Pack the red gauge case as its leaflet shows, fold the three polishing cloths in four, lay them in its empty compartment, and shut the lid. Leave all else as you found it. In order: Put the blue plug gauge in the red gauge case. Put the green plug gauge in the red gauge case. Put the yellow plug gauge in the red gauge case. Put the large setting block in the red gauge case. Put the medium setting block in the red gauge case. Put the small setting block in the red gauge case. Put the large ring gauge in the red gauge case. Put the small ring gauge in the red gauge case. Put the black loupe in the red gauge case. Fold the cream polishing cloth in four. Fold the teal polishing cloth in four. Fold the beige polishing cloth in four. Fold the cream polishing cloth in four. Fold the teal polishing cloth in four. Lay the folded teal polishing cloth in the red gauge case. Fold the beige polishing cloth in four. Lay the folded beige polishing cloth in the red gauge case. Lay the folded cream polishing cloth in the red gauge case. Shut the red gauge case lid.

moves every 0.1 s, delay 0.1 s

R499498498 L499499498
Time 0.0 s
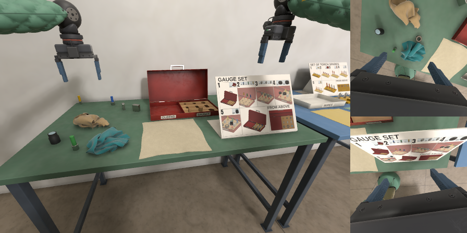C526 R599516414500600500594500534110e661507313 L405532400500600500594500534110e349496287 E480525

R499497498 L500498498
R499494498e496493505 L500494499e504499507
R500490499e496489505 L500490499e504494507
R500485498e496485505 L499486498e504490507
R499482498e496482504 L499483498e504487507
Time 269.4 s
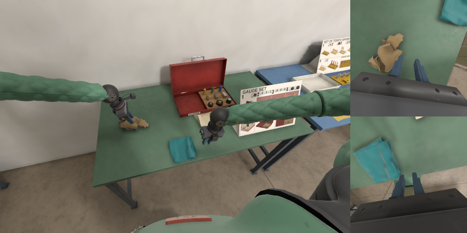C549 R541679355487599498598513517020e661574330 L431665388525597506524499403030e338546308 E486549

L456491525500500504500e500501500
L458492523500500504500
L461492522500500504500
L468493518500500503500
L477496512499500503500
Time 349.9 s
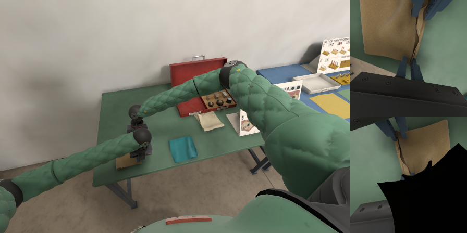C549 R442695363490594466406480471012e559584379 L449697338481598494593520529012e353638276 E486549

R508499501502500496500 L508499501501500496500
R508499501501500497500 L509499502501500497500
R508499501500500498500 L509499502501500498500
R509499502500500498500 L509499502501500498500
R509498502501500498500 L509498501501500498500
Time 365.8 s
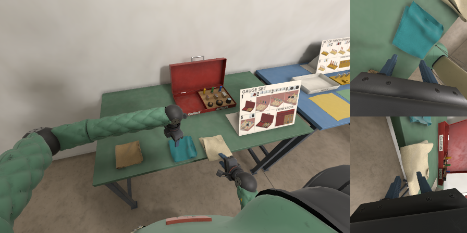C549 R563699345480557579486418556042e571665175 L493673355499600500548501412059e373617319 E486549

R498498505 L484499495500515500500
R498498504 L486499496500513500500
R499498503 L490498497500509500500
R499499502 L494499497500506500500
R500499501 L497499498
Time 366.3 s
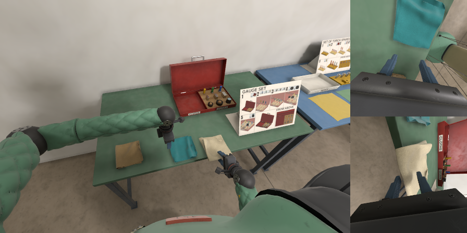C549 R563698347480557579486418556042e570667177 L487673353500600500528501404059e368613317 E486549

hold
hold
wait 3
L501499499
R501499498
hold
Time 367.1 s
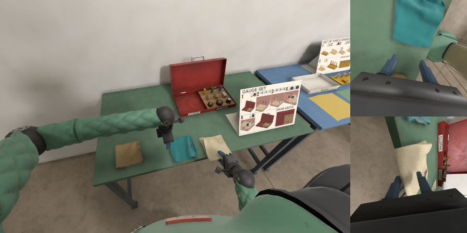C549 R563699347480557579486418556042e570667177 L487673353500600500528500404059e368613317 E486549

hold
L500499499
R499498500500500500492
hold
R499498501
R499498501501500501492
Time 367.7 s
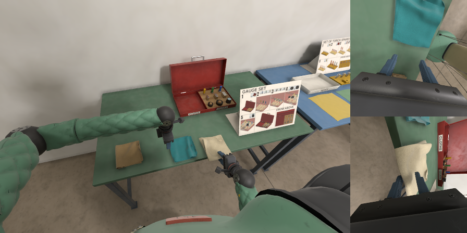C549 R563698348480558579486418556034e570667178 L487673353500600500528500404059e368613317 E486549

hold
R500498499500500500492
hold
R500498499500500500492
hold
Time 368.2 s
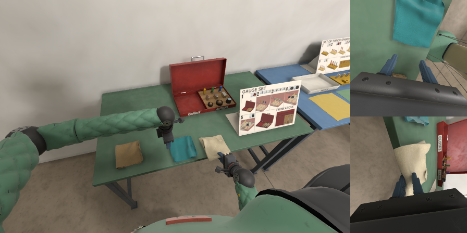C549 R563698348480557580486418555011e570667178 L487673353500600500528500404059e368613317 E486549

R500499499500500500496
hold
R500499499500500500497
hold
hold
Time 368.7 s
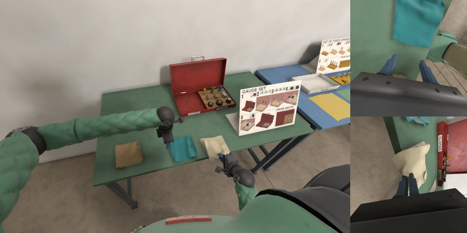C549 R563698348479557579486418556005e570667178 L487673353500600500528500404059e368613317 E486549

hold
R499495500498500499497
R499489500496500499500
R499481501493500498500e495510517
R500474502489500497500e497515525
R499466504486500496500e498520537 Le500496502
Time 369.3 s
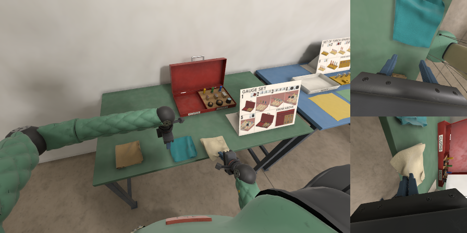C549 R562691349481566573484425564004e568670184 L487673354500600500528500404059e368613317 E486549

R498463505485500495500e501522546
R498467505487500496500e510520547
R497471505489500497500e535515546 L500499499
R497474504490500498500e555508545
R497472505489499498500e548509555
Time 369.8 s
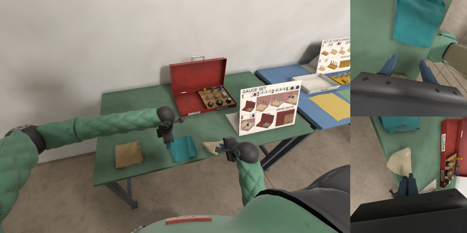C549 R561675351487582556480442579004e581678204 L487673353500600500528500404059e368612317 E486549

R495467508487499497500e525514572
R492465515485500496500e519514589
R488469522485500496500e531505595
R486477528487499497500e543494595
R485485535489499497500e547485593
